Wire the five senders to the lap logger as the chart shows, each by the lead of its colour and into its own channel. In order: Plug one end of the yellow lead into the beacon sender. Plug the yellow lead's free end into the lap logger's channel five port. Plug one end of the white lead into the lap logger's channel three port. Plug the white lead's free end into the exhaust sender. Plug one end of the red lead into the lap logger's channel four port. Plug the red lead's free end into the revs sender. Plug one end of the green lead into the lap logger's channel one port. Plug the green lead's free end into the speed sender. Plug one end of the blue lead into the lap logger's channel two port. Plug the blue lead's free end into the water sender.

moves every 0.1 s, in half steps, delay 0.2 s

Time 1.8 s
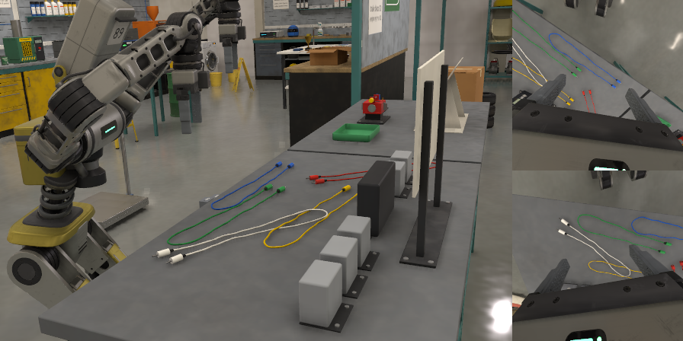C516 R462557537500600500509500600110e414534495 L482536634500600500509500600110e434514677

hold
R500494500 L500496500
R500482500e500482500 L500482500e500482500
R500466500e500464500 L500466500e500464502
R500454500e500454500 L500454500e500454498
R500448500e502454504 L500446500e500454492
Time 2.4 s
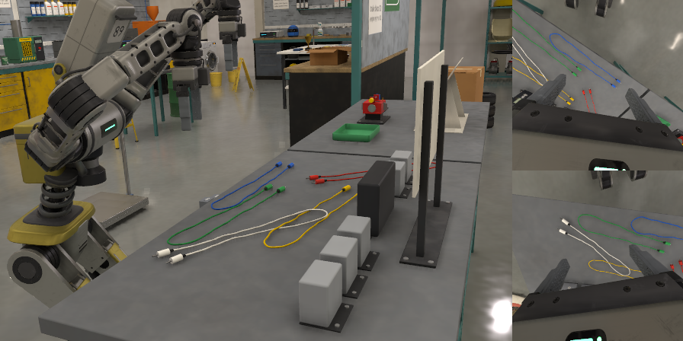C516 R462554537500600500509500600110e414533495 L482533634500600500509500600110e434513676

R500450500e502454502 L500450500e500456494
R500456500e500458500 L500458500e500458500
R500460500e500460500 L500462500e500460502
R500462500e500460500 L500460500e500460502
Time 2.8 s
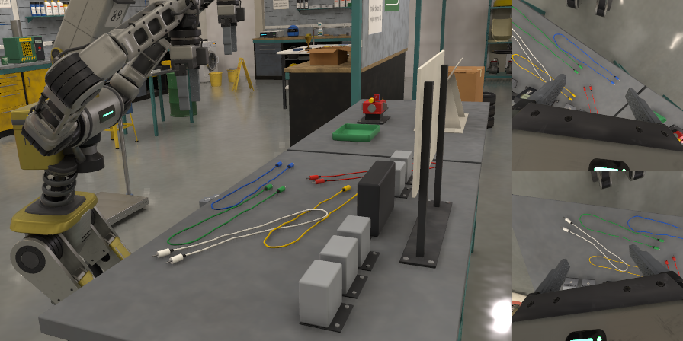C516 R462543537500600500509500600110e415523495 L482522634500600500509500600110e434503676

R500470500e498462496 L500468500e500462506
R500484500e498476496 L500484500e502474508
hold
hold
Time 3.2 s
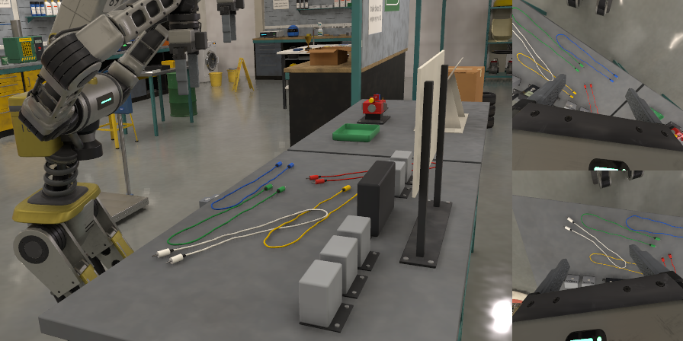C516 R462535538500600500509500600110e414513495 L482514634500600500509500600110e434493677

R500498500
hold
hold
B503500495
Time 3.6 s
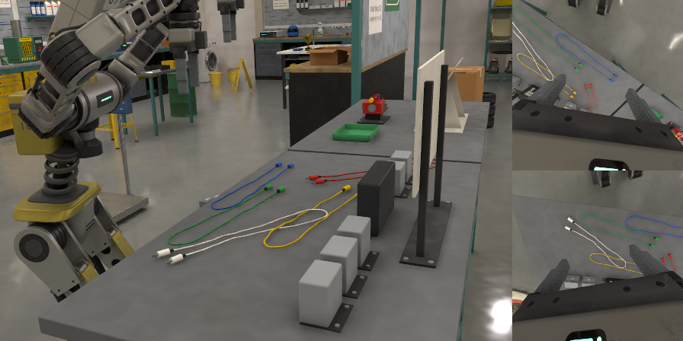C516 R462535537500600500509500600110e414513495 L482514634500600500509500600110e434493677

R500500500 B510500484
B519499470
R502502496 B528499456
L504500496 B536498445
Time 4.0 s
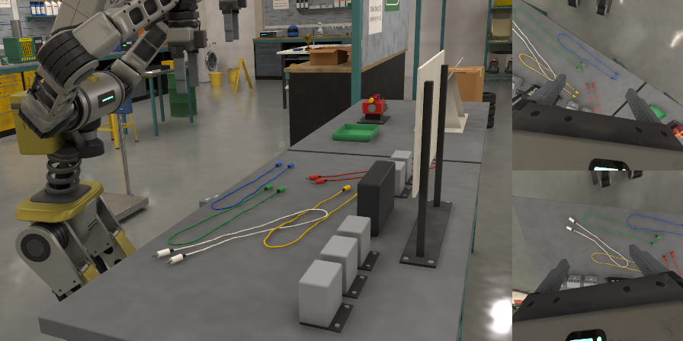C516 R462535535500600500512500599110e414513494 L485514631500600500512500599110e438493675

B541498436
B544497430
B546497428
L498500498 B545497428
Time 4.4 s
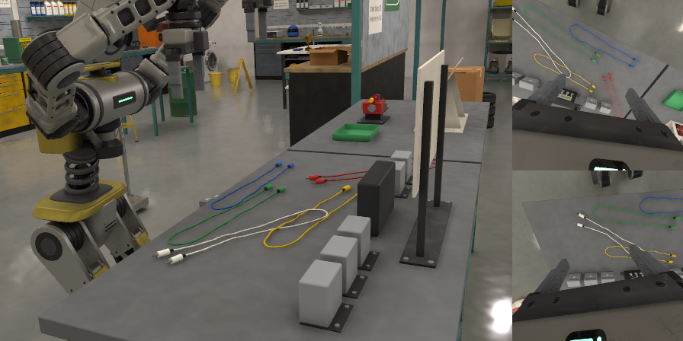C516 R465535516500600500529500596110e410513485 L504514607500600500529500596110e462493661

B543497432
B539498438
B533498447
B526499459
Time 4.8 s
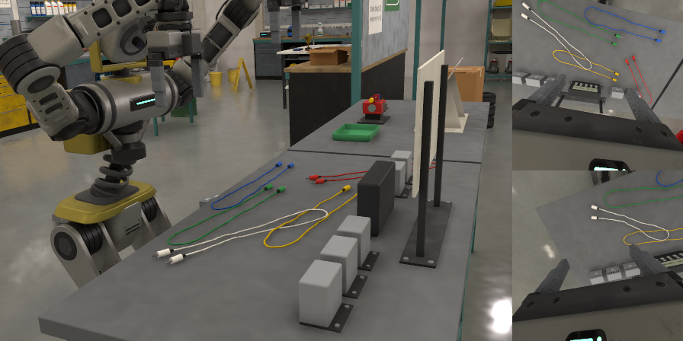C516 R463535494500600500549500587110e402513475 L520514574500600500549500587110e491493635

B517499472
L500498504 B508500486
R500498504 L500498506
hold
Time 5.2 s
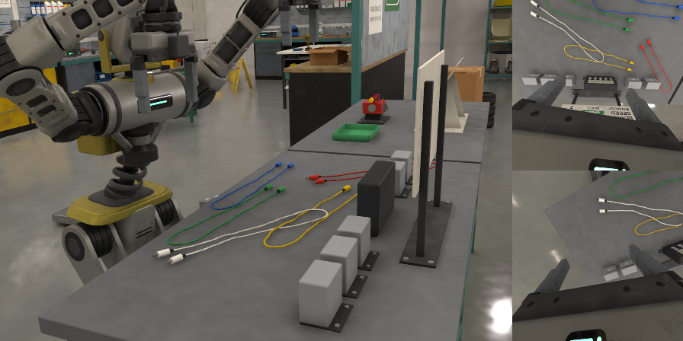C516 R459535482500600500559500581110e396513470 L526514555500600500559500581110e507493616

hold
hold
hold
L500500500
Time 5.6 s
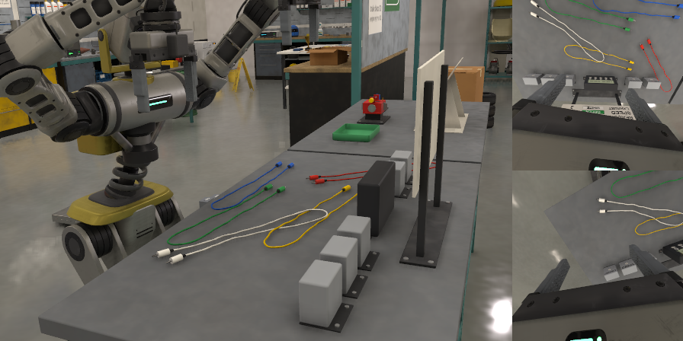C516 R459535483500600500559500581110e397513470 L526514556500600500558500581110e506493617

L498502496498498502500
L494504490496496504500
L491508486492494508500
L487508479489492512500
L483510473487488515500
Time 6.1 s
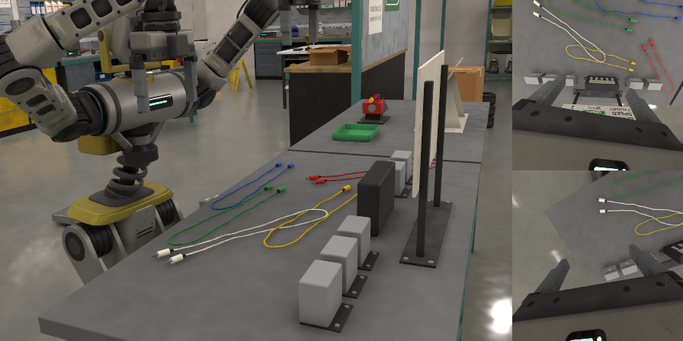C516 R459535483500600500559500581110e397513470 L525514555499600498557502582110e507493616

L477510467485484517500e506506504
L474510463483482523500e506506508
L470506461481478527500
L466504456481474533500
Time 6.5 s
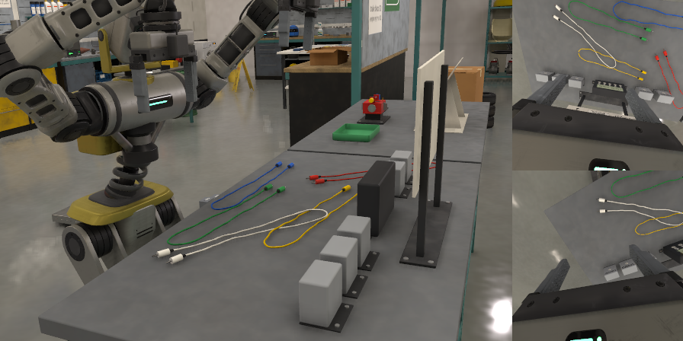C516 R459535483500600500559500581110e397513470 L521517548487598487547518586110e509495617

L460498452480472539500
L456492450482468545500e514514509
L456482450484464553500e512514511
L456474450487460561500e516518511
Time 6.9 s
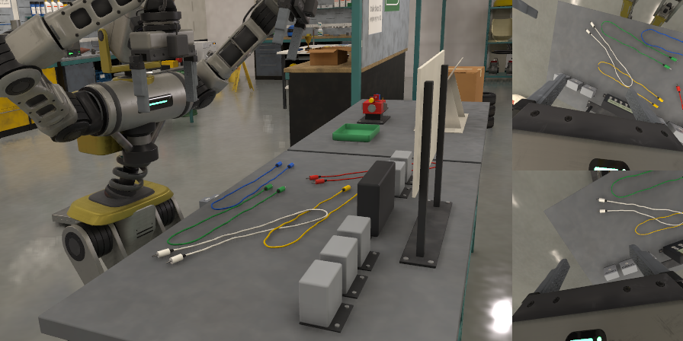C516 R459535483500600500559500581110e397513470 L514517540469591471525537589110e512498618

L460464450491458570500e520522511
L464454452495458576500e520522511
L474444457500458584500e519524513
L486436459506458592500e519526513
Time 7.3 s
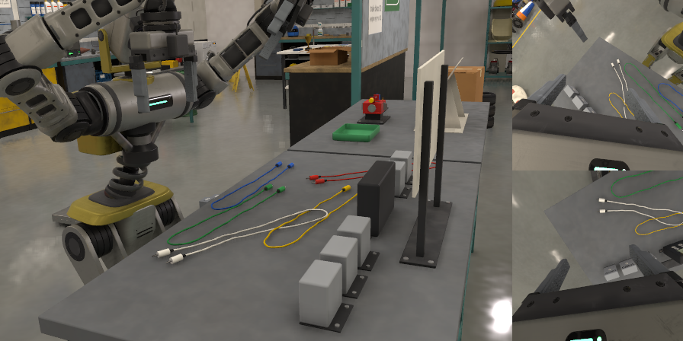C516 R459535483500600500559500581110e397513470 L505512528445567450479547586110e515501620

L502430462510460601500e519528515
L520430465515462607500
L537432470521466615500
L557440473525470621500
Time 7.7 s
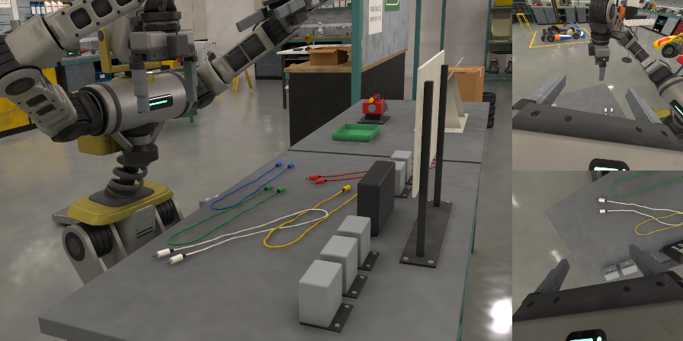C516 R459535483500600500559500581110e397513470 L502496518432519429428503570110e520508623

L577452477528474627500
L593468480530480633500e513528519
L603490485530486637500
L611516487530488641500
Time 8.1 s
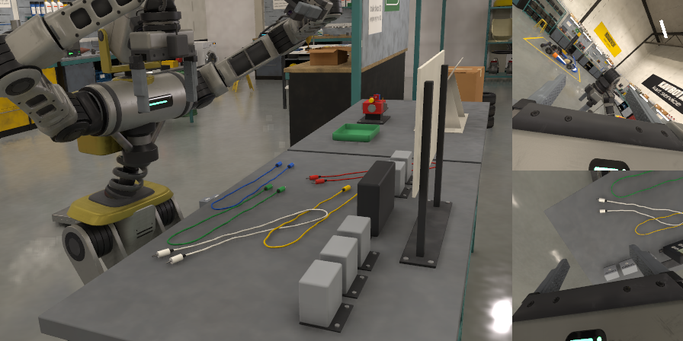C516 R459535483500600500559500581110e397513470 L516485513451478415450427547110e523515627

L615542491530490645500
L610566495530494647500
L600592500528494647500
L584616506526492647500
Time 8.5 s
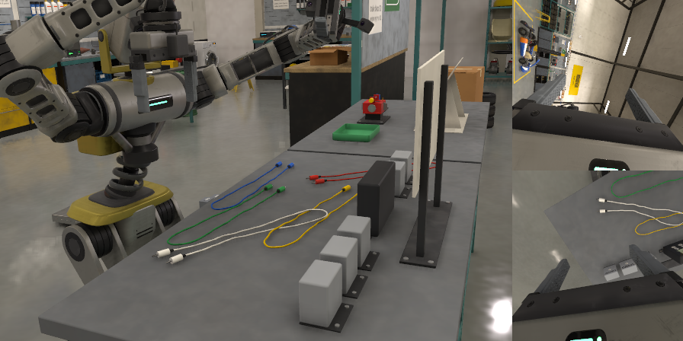C516 R459535483500600500559500581110e397513470 L540490510492467406543414526110e526522631

L562636511526492647500e507528522
L539648518526490645500
L521654527530484635500
L518652541535476608500
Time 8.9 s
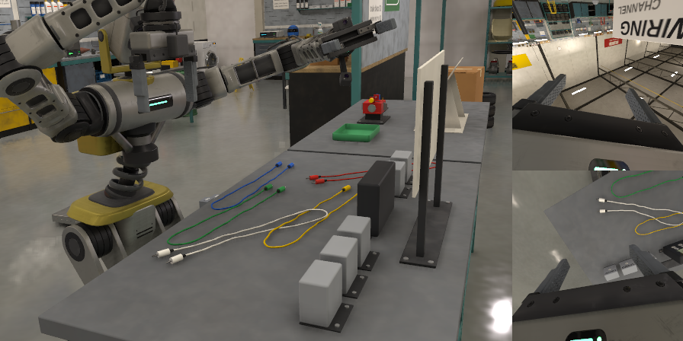C516 R460535483500600500559500581110e397513470 L556517512520496402598497521110e528528636

L525644557541468578500e501522522
L527636571543462562500e501526522
L524626583542458556500e501524518
L520616591540454552500e499520520
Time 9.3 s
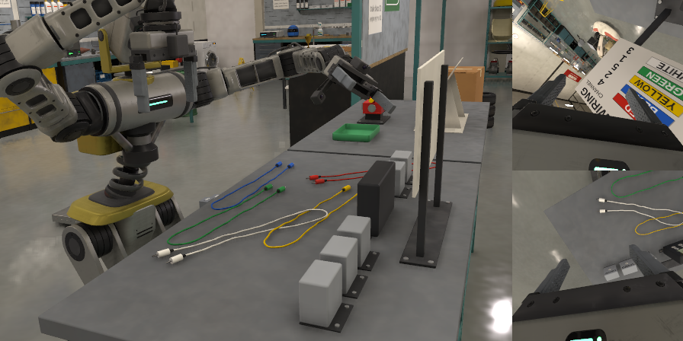C516 R459535483500600500559500581110e397513470 L560545520526535410573553542110e528532639

L516606597538450546500e499520516
L512594601536448540500e497520520
L505582602534448536500e497518518
L501570602533448531500e497520518
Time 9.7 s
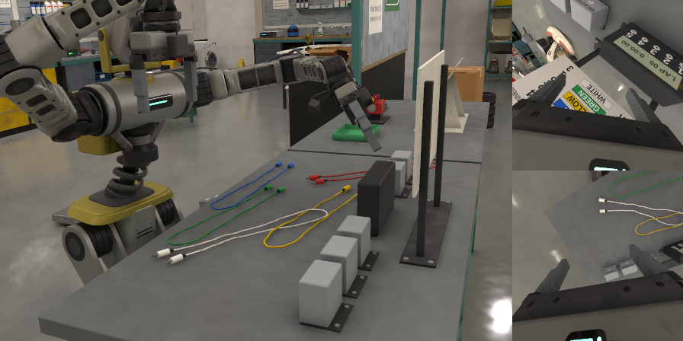C516 R459535483500600500559500581110e397513470 L564571540532570436530556577110e528538644

L498558600531448525500e497514514
L496550596531450519500e497514512
L494540592529454515500e498510510
L494530588526456511500e495508516
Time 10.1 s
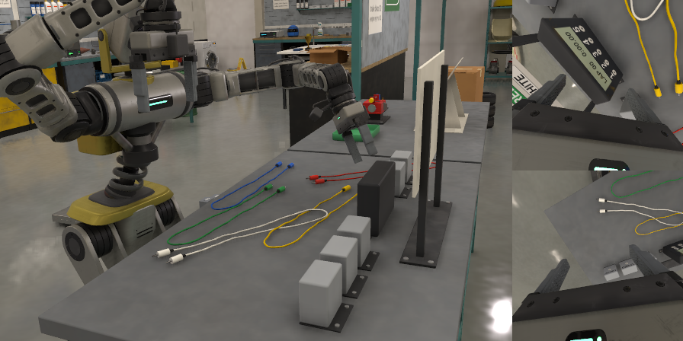C516 R459535483500600500559500581110e397513470 L565587562532589469484538591110e527542648

L490524582524458509500e495508514
L491520578524462507500e498510508
L493524576524464507500e498516510
L491510558518470503500
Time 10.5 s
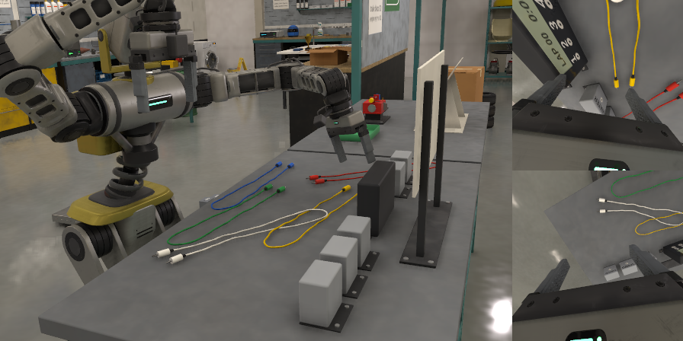C516 R459535483500600500559500581110e397513470 L563593580530595496452519586110e526543651

L490504548516474501500
L492502540514478501500
L495502532512484501500
L497502522508488500500
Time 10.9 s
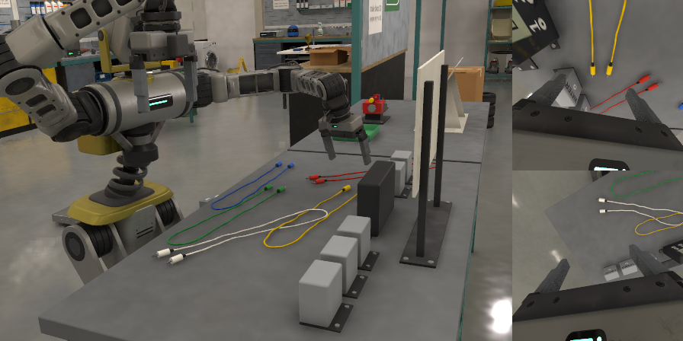C516 R459535483500600500559500581110e397513470 L561596595525595519430504572110e525546654

L497500514504492500500
hold
hold
hold
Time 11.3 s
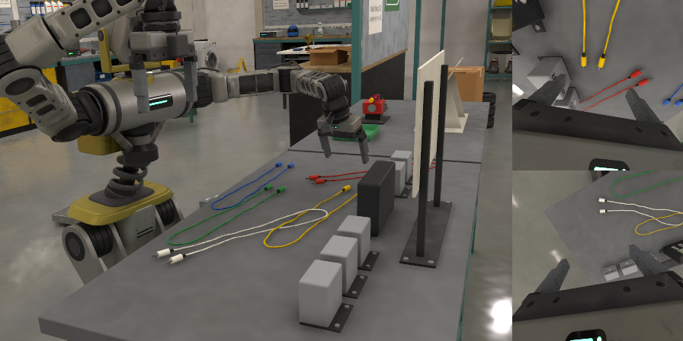C516 R459535483500600500559500581110e397513470 L560596600522594525425500566110e525546654

L500520500500502500460
L500542502500502500460
L500552502500502500460
L500546502500502500460
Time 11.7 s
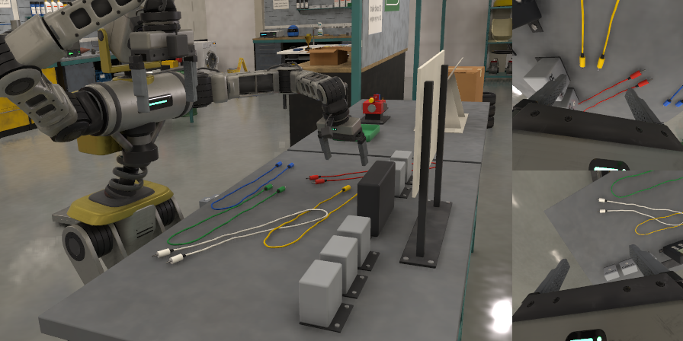C516 R459535483500600500559500581110e397513470 L560599600523594525425500566092e525546654

L500528502500500500463
hold
hold
hold
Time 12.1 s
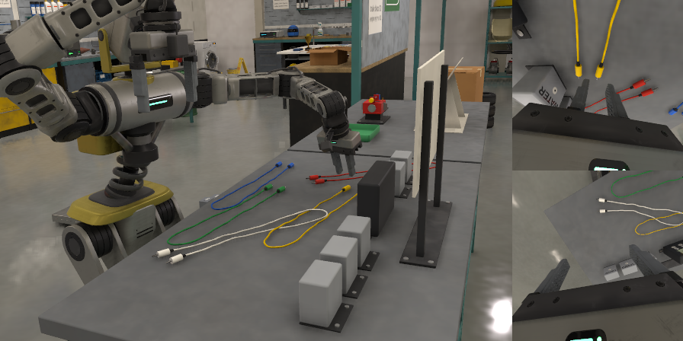C516 R459535483500600500559500581110e397513470 L560607600523594525426500567031e525549655

L500522500
L500544500
L500554500
L500548500
L498534500
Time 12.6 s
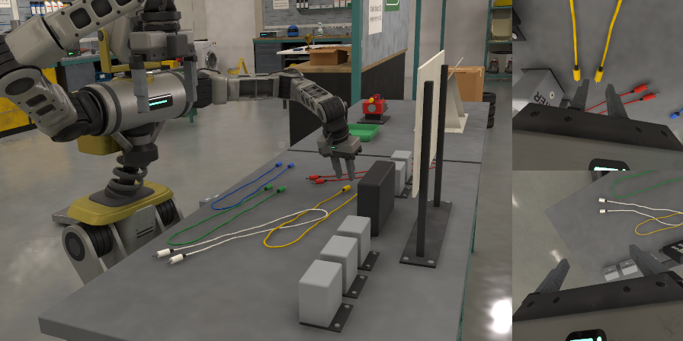C516 R459535483500600500559500581110e397513470 L560613600523594525425500567031e525552654

L500518500
hold
L500502500
L500502500500500500469
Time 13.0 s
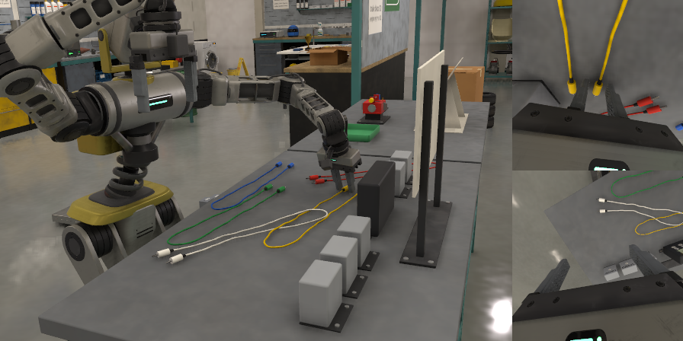C516 R459535483500600500559500581110e397513470 L560620600523594525426500567031e525554654

hold
hold
hold
hold
